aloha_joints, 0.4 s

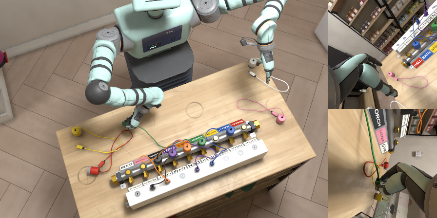R joints 114 50 -122 131 -147 129 -110, 349 -283 67, -38 -61 -70, 84 -54 0, 2, tips 12 30 104, 13 52 106, 5 37 53. L joints 95 100 -61 122 118 -91 76, 443 309 278, 0 0 -100, -100 0 0, 52, tips 12 5 105, 13 -83 105, 6 -37 62. Torso joints 256. Base. Camera 970 -275 1572, -38 11 -92, 37 93 -4
[1.653, 1.744, -1.057, 2.127, 2.051, -1.585, 1.318, 0.65, 0.012, 0.005, 0.105, 0.013, -0.083, 0.105, 0.006, -0.037, 0.062, 1.991, 0.871, -2.134, 2.286, -2.562, 2.243, -1.920, 0.03, 0.012, 0.030, 0.104, 0.013, 0.052, 0.106, 0.005, 0.037, 0.053, 0.256, 0.000, 0.000, 0.000]

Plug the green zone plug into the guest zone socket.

[1.653, 1.744, -1.057, 2.127, 2.051, -1.584, 1.318, 0.65, 0.012, 0.006, 0.104, 0.013, -0.084, 0.105, 0.006, -0.037, 0.062, 2.124, 0.938, -2.004, 2.335, -2.466, 2.223, -1.958, 0.00, 0.015, 0.050, 0.096, 0.017, 0.028, 0.096, 0.005, 0.037, 0.053, 0.256, 0.000, 0.000, 0.000]
